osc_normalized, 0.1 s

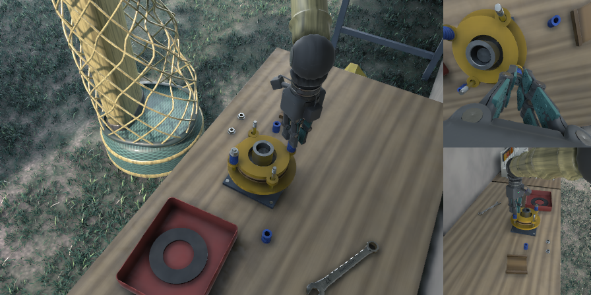R 695 -677 153, 0 1 -100, 77 63 1, 12. Camera 627 -1288 815, -12 63 -77, 98 18 0

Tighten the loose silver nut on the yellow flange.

[0.000, 0.000, 0.000, 0.001, 0.000, -0.009, 0.56]
